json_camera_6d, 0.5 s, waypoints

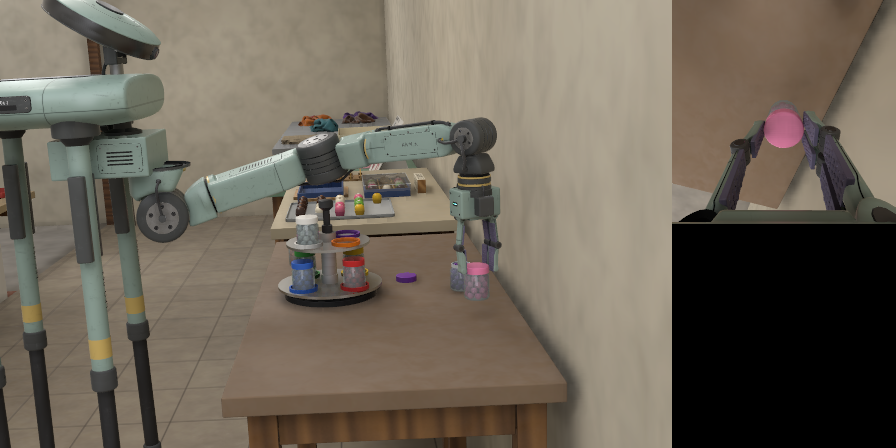R 273 75 1649, 6 98 20, 94 -12 31, 47. Base. Camera 539, -5 -98 -20
{"arm": {"position": [0.273, 0.075, 1.649], "rotation": [-0.332, -0.172, 0.928, 0.942, -0.119, 0.315], "gripper": 0.047}, "base": [0.000, 0.000, 0.000]}

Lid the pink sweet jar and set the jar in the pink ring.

{"arm": {"position": [0.273, 0.074, 1.649], "rotation": [-0.332, -0.172, 0.928, 0.942, -0.119, 0.314], "gripper": 0.038}, "base": [-0.012, 0.071, 0.003]}
